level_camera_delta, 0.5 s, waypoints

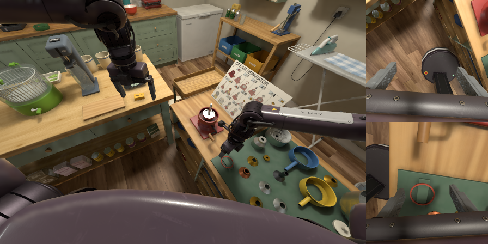R 227 602 254, 0 100 1, 74 0 67, 82. L -172 318 356, 0 100 0, 99 0 -12, 110. Base. Camera 692, 0 81 59, 100 0 0

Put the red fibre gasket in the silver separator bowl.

R514534454500528500500 L500500500500500500500 B500500500
